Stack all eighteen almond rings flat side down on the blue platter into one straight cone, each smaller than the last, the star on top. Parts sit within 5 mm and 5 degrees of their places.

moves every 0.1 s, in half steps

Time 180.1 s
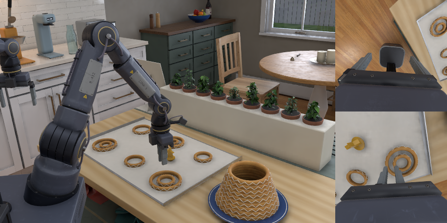C522 R487666536500600499541499409019e446542518 L347615571500600500600500507110e309535506

R473532517e498516529
R485524508
R492514502
R496506500
hold
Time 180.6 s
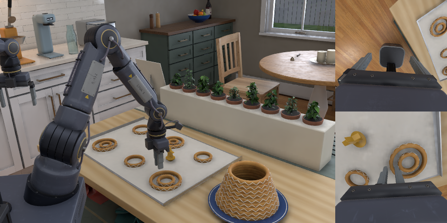C522 R484671538500600500541500409019e446545523 L347615571500600500600500508110e309535506

hold
hold
R501514498
R503530499
R501534498
R499526497
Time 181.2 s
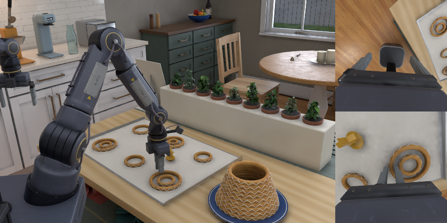C522 R484676538500600500541500409019e449549526 L347615571500600500600500508110e309535506

R497520496
R498512499
hold
R499500497
R499498497500500500481
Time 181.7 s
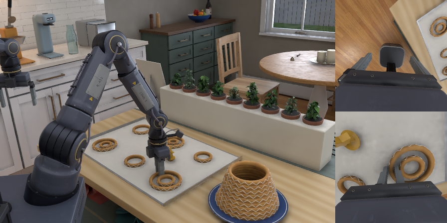C522 R484680538500600500541500409019e451551527 L347615571500600500600500508110e309535506

hold
hold
hold
hold
hold
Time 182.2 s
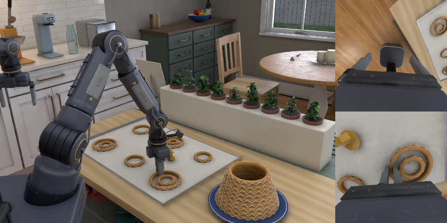C522 R484680538500600500541500409012e451551527 L347615571500600500600500508110e309535506

hold
hold
R498480499
R499462497
R506446494
R515436490
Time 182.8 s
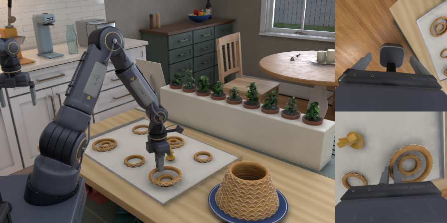C522 R485673538500600500541500409012e447547524 L347615571500600500600500508110e309535506

R533428481
R549424472
R563430463
R571438461
R574446458
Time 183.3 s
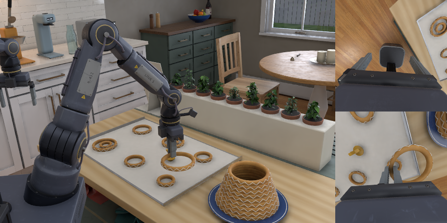C522 R499654530500600500541500409012e447540511 L347615571500600500600500508110e309535506

R580448456
R580456456
R581460455
R584464454
R584466452
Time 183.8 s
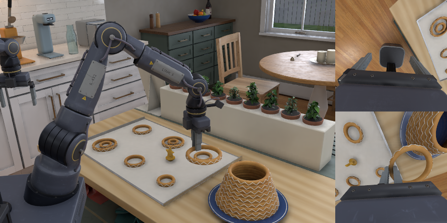C522 R521643519500600500541500409012e455543510 L347615571500600500600500508110e309535506

R587472451
R584478452e553544515
R584484454
R578492456
R563504463
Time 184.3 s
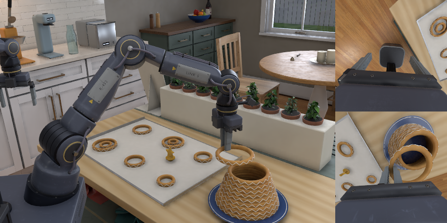C522 R544638506499600500541500409012e470555512 L347615571500600500600500508110e309535506

R550512470501500498500
R533516481
R517518489
R505512496
R499504497
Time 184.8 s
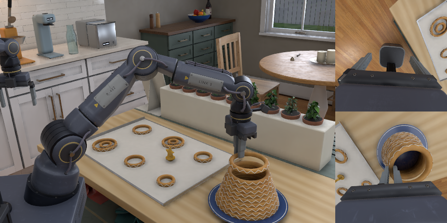C522 R553642502500600500541500409012e478562511 L347615571500600500600500508110e309535506

hold
R499498497
hold
hold
R496510498
R496520498
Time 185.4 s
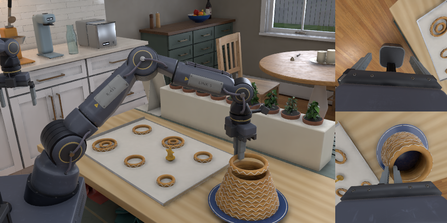C522 R552644502500600500541500409012e478563511 L347615571500600500600500508110e309535506

R498522499
R498516499
R496510498
R497506496500500500511
hold
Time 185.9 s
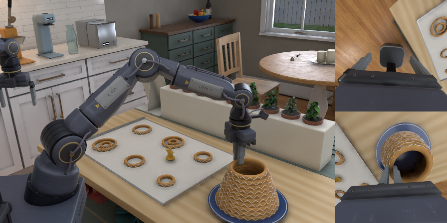C522 R552648502500600500541500409012e479564512 L347615571500600500600500508110e309535506

hold
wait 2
R498498499
hold
hold
R498482499
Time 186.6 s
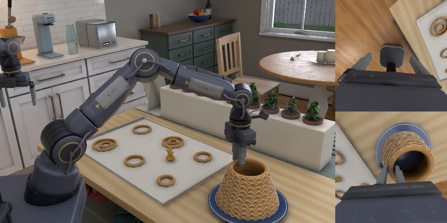C522 R553648502500600500541500409023e479564512 L347615571500600500600500508110e309535506

R494466499
R476462512500494500500
R454468527500488500500
R434478544500482500500
R417488553500480500500
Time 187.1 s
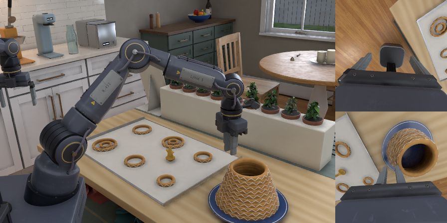C522 R544640508500600500548500412023e470555512 L347615571500600500600500508110e309535506

R410498558500478500500e435448504
R407502559500476500500e437454498
R407504559500476500500
R408506558500478500500
R410508558499478502500
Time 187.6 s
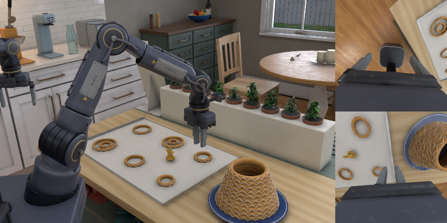C522 R520641524501600500566499425023e454542510 L347615571500600500600500508110e309535506

R409508560501476503500
R410510558502476501500
R411510557500478500500
R411512557500478500500
R410512558500478500500
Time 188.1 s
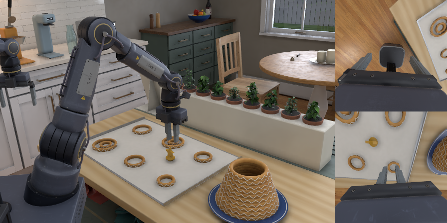C522 R496645541501600500581500441023e445537506 L347615571500600500600500508110e309535506

R407514559500476500500
R410514558502478501500
R410516558501478503500
R410516558499476502500e468504535
R410516558500476500500e464506538
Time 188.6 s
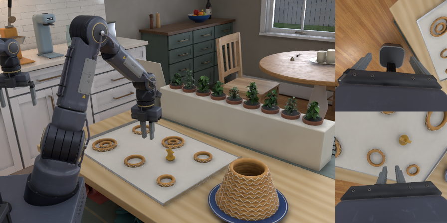C522 R472649558500600500591500460023e438537511 L347615571500600500600500508110e309535506

R408516558502478501500e466508538
R412518555502478501500
R413518558500476500500
R410520558500478500500
R411520557502478501500
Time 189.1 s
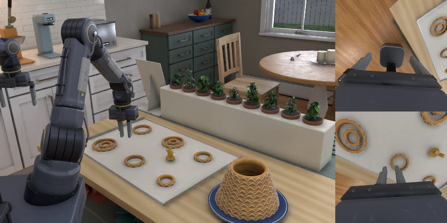C522 R447655574500600500598500480023e428540523 L347615571500600500600500508110e309535506

R414520556502478501500
R415522557500478500500
R412524559500478500500
R414526556502478501500
R418526552502478501500
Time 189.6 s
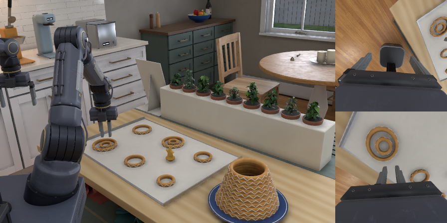C522 R424662590500600500600500501023e417548535 L347615571500600500600500508110e309535506

R424528548502480501500
R437528541502484501500
R452524531500488500500
R466522521500492500500
R480518512502494501500
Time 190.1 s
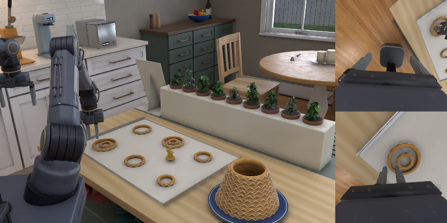C522 R408669601500600499599500515023e409557543 L347615571500600500600500508110e309535505

R493512505
R497504501
R500500500
hold
hold
hold
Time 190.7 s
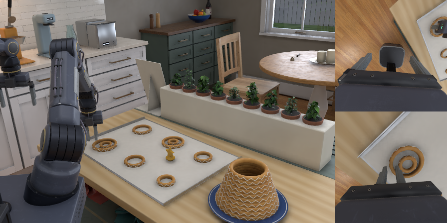C522 R407671602500600500599500516023e409558545 L347615571500600500600500508110e309535505

R501516498
R502532496
R500534496
R499528497
R498518499
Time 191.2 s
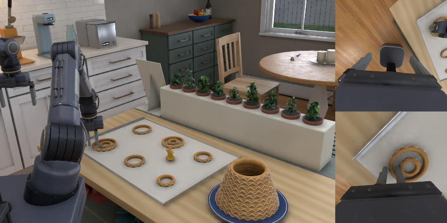C522 R407678601500600500599500516023e408562547 L347615571500600500600500508110e309535505

R501512498
R501506498
hold
R498498499
R498496499500500500478
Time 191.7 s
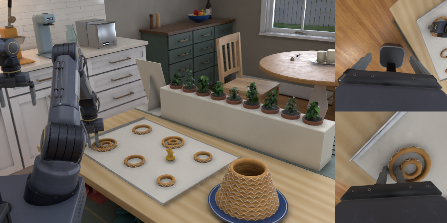C522 R407680601500600500599500516023e408563548 L347615571500600500600500508110e309535505

hold
hold
hold
hold
hold
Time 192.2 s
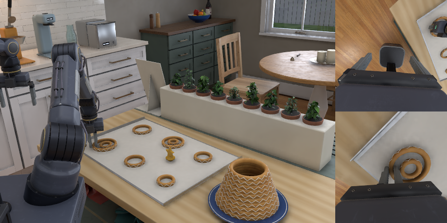C522 R407680601500600500599500516013e408563548 L347615571500600500600500508110e309535505

hold
hold
R501482498
R502464496
R515450485500502500500
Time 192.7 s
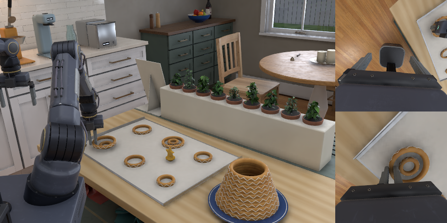C522 R407675601500600500599500516012e409560547 L347615571500600500600500508110e309535505

R532444474500504500500
R554444458500506500500e524452459
R570450445498508499500e532450453
R579456438498510499500
R581462437500512500500
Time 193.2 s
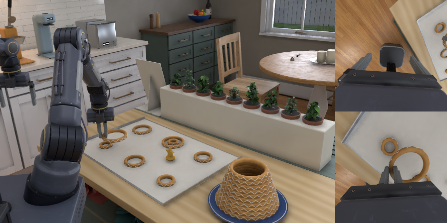C522 R425661588500600500600500509012e417548535 L347615571500600500600500508110e309534506

R582464435500512500500
R582466435499510497500
R582470435498510499500
R585472434498510499500
R585472434500510500500
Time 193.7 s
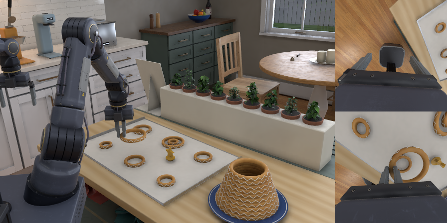C522 R447653571500600500600500499012e430539520 L347615571500600500600500508110e309534506

R582474435500510500500
R585474434500512500500
R586476432499512497500
R585476434499510497500
R583478433498510499500
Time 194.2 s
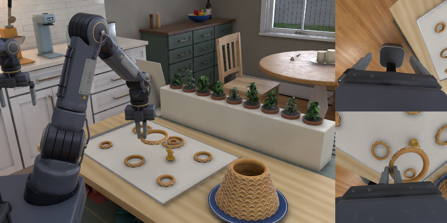C522 R470647553500600500599500489012e440535505 L347615571500600500600500508110e309534506

R582478435500510500500
R586478432500512500500
R585480434500512500500
R585482434499510497500
R586482432499510497500
